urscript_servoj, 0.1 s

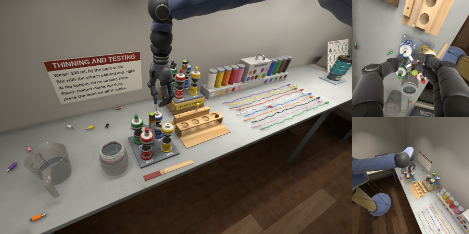R joints 110 48 -121 100 -71 9 -39, 781 -377 255, 3 -1 -100, -100 1 -3, 29, tips 0 -29 178, 15 23 178, -15 22 178. Torso joints 831. Base. Camera 280 45 695, 53 -57 -63, -69 -72 7
servoj([1.9278, 0.8413, -2.1189, 1.7523, -1.2438, 0.1494, -0.6859])
rq_move(206)
set_thumb([0.000, -0.029, 0.178])
set_index([0.015, 0.023, 0.178])
set_middle([-0.015, 0.022, 0.178])
set_torso([0.831])
set_base([0.000, 0.000, 0.0000])

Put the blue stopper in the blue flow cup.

servoj([1.9033, 0.8286, -2.1401, 1.7345, -1.2241, 0.1559, -0.6917])
rq_move(209)
set_thumb([0.000, -0.027, 0.179])
set_index([0.015, 0.023, 0.179])
set_base([0.000, 0.000, -0.0002])
